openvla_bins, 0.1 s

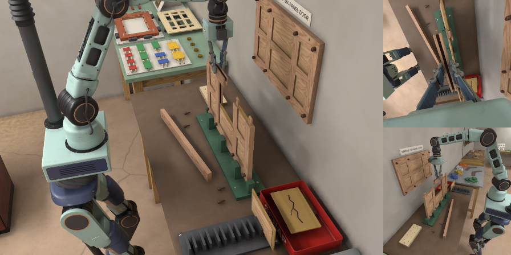R 98 -226 1521, 5 80 60, 96 -20 19, 18. Base. Camera 1953, -5 -79 -62

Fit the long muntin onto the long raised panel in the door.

134 137 130 128 128 128 0 128 128 128
